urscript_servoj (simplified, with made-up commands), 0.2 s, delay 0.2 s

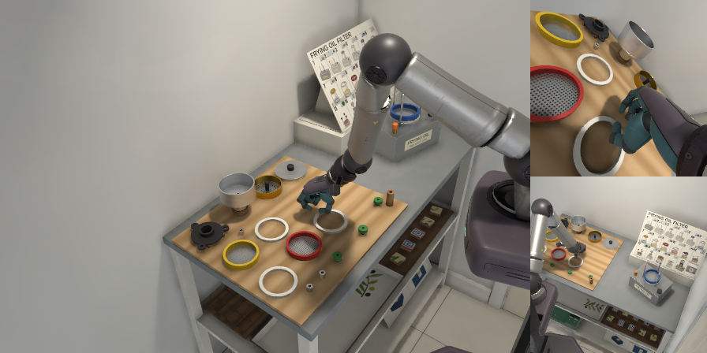R joints -2 60 -20 107 141 30 -140, 553 -91 895, 0 0 -100, 100 -2 0, 9, tips 17 30 106, 18 65 108, 6 43 74, -10 40 66, -21 39 60. Torso joints 835. Base. Camera 198 854 1769, 39 -71 -59, -90 -42 -8
servoj([-0.0348, 1.0465, -0.3574, 1.8627, 2.4620, 0.5260, -2.4448])
rq_move(231)
set_thumb([0.017, 0.030, 0.106])
set_index([0.018, 0.065, 0.108])
set_middle([0.006, 0.043, 0.074])
set_ring([-0.010, 0.040, 0.066])
set_little([-0.021, 0.039, 0.060])
set_torso([0.835])
set_base([0.000, 0.000, 0.0000])

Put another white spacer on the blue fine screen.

servoj([-0.0355, 1.0519, -0.3561, 1.8553, 2.4602, 0.5220, -2.4414])
set_thumb([0.017, 0.030, 0.107])
set_index([0.018, 0.065, 0.107])
set_little([-0.021, 0.039, 0.059])
